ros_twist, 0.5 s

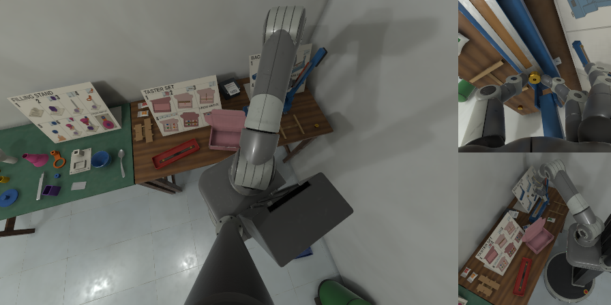R 410 -521 103, -16 -14 -98, 66 -76 0, 23, tips 0 -24 175, 30 100 173, 0 22 177, -30 108 170. Camera -11 128 914, 31 -19 -93, -51 -86 0

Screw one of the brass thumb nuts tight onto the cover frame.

twist: {linear: {x: -0.004, y: 0.003, z: 0.000}, angular: {x: 0.01, y: 0.01, z: 2.08}}
gripper: {position: 0.013}
thumb: {thumb_x: 0.000, thumb_y: 0.010, thumb_z: -0.004}
index: {index_x: 0.000, index_y: 0.036, index_z: -0.021}
middle: {middle_x: 0.000, middle_y: -0.018, middle_z: -0.005}
ring: {ring_x: 0.000, ring_y: 0.031, ring_z: -0.024}
